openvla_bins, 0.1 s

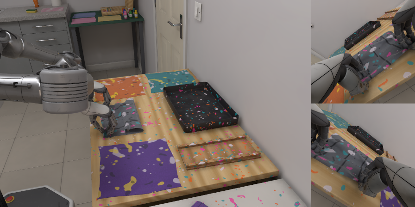R -203 106 1072, 6 86 51, 97 -16 16, 6, tips 18 43 132, 24 64 134, 6 67 134, -11 65 131. L -251 20 1225, 7 87 48, -97 16 -16, 15, tips 16 -36 133, 25 -66 135, 7 -68 135, -11 -67 131. Base. Camera 1427, -4 -87 -49

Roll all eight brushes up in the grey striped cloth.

128 128 128 128 128 128 20 127 117 131 129 133 129 128 129 129 128 131 128 128 127 127 128 128 128 15 129 124 127 127 130 128 128 128 128 128 128 128 128 128 128
